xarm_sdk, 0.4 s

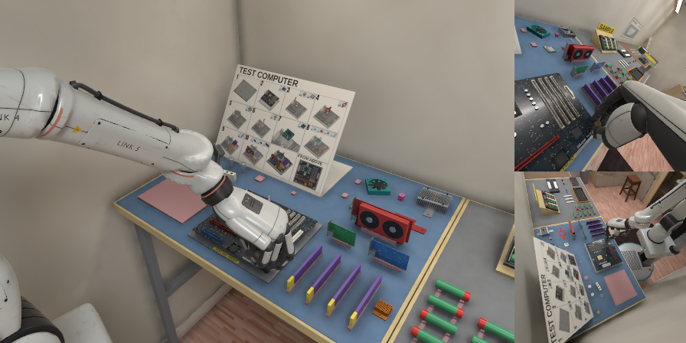R 515 8 51, 1 0 -100, 60 -80 1, 7, tips 21 51 176, 34 79 177, 9 80 177, -14 61 79, -31 59 72. Base. Camera 164 -453 667, 49 67 -56, 79 -61 -4
arm.set_servo_cartesian([515.1, 8.3, 51.0, 179.7, -0.7, 37.1])
arm.set_gripper_position(43)
arm.move_thumb(20.7, 50.9, 175.8)
arm.move_index(33.7, 78.7, 177.4)
arm.move_middle(9.2, 79.6, 177.1)
arm.move_ring(-14.1, 61.3, 79.2)
arm.move_little(-31.2, 59.3, 72.2)
base.move(0.0, 0.0, 0.0)

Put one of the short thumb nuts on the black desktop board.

arm.set_servo_cartesian([516.2, 7.9, 48.5, 179.7, -0.3, -11.1])
arm.set_gripper_position(0)
arm.move_thumb(23.1, 67.9, 170.1)
arm.move_index(31.5, 71.5, 174.6)
arm.move_middle(8.9, 73.8, 174.8)
arm.move_ring(-14.5, 61.0, 79.3)
arm.move_little(-30.6, 59.2, 72.2)
base.move(-0.1, 0.0, 0.0)
